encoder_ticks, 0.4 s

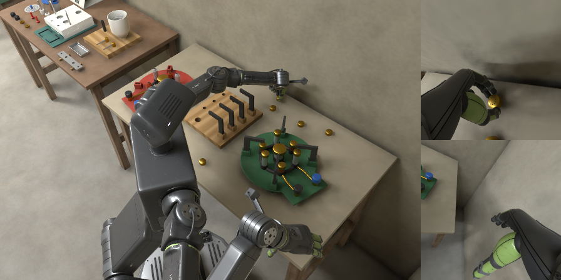R joints 63 107 -23 133 -76 82 -145, 298 -360 1154, 0 0 -100, 100 -1 0, 96, tips 15 -12 123, 21 106 124, 4 106 125, -13 107 122, -28 104 102. L joints 76 41 -90 45 51 -71 88, 618 505 841, 1 0 -100, -29 -96 0, 26, tips 15 -26 124, 24 -67 125, 6 -67 126, -10 -40 66, -21 -39 60. Torso joints 409. Base. Camera 44 -722 2082, 11 64 -76, 97 -24 -6
2760,3268,1790,3559,1182,2983,403,96,15,-12,123,21,106,124,4,106,125,-13,107,122,-28,104,102,2912,2510,1027,2554,2624,1242,3055,26,15,-26,124,24,-67,125,6,-67,126,-10,-40,66,-21,-39,60,409,0,0,2048

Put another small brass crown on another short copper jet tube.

2760,3269,1790,3559,1182,2983,403,96,15,-12,123,21,106,124,4,106,125,-13,107,122,-28,104,102,2905,2503,1028,2541,2623,1250,3054,9,16,-39,121,23,-61,124,6,-60,124,-10,-40,64,-21,-39,59,409,0,0,2048
